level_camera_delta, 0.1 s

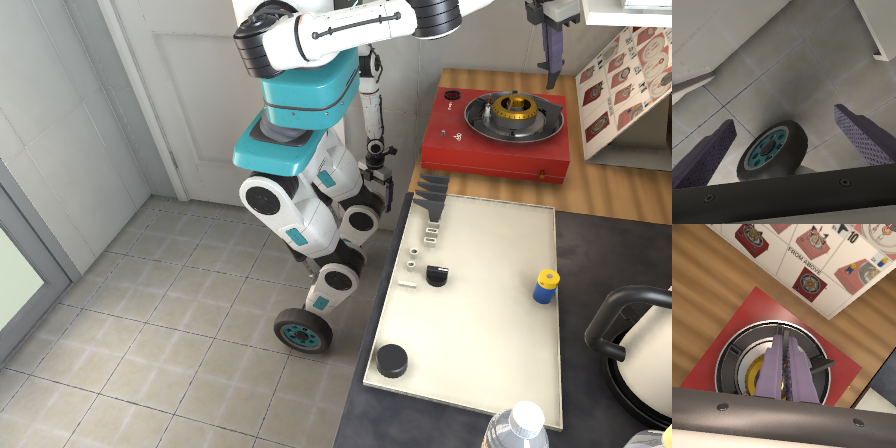R 449 523 1015, 29 96 7, 22 0 -98, 5. L 52 1224 1382, -4 100 -5, 70 -1 -72, 128. Base. Camera 1512, -5 69 72, 100 8 0

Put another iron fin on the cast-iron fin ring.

R512527509500498498495 L500500500 B500500500
